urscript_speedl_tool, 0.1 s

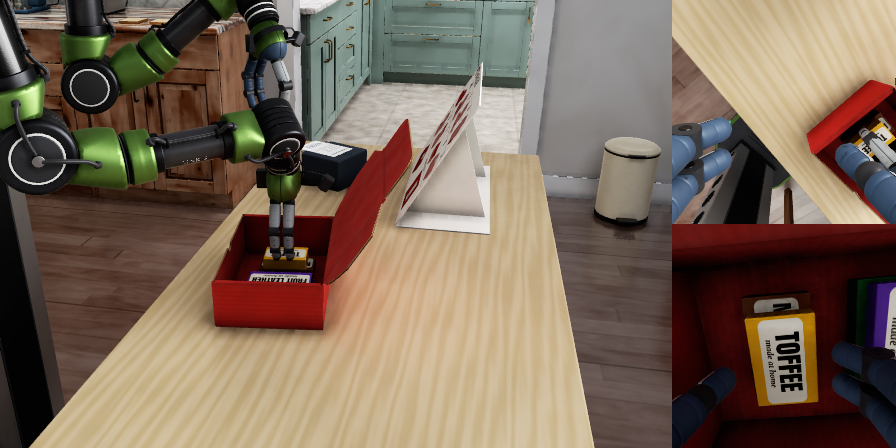R -87 531 1116, 0 100 1, -5 1 -100, 65, tips 0 -41 145, 12 40 147, -12 40 147. L -126 337 1314, 0 100 1, 60 1 -80, 70, tips 0 44 145, 12 -43 147, -12 -43 147. Base. Camera 600, 0 41 91, 100 0 0

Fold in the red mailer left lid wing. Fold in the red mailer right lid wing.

speedl(in_tool([0.000, 0.000, -0.130, 0.00, 0.00, 0.00]), a=5) # right
rq_move(124) # right
set_thumb([0.000, 0.000, 0.000]) # right
set_index([0.000, 0.000, 0.000]) # right
set_middle([0.000, 0.000, 0.000]) # right
speedl(in_tool([0.000, 0.000, 0.000, 0.00, 0.00, 0.00]), a=5) # left
rq_move(111) # left
set_thumb([0.000, 0.000, 0.000]) # left
set_index([0.000, 0.000, 0.000]) # left
set_middle([0.000, 0.000, 0.000]) # left
set_base([0.000, 0.000, 0.00])
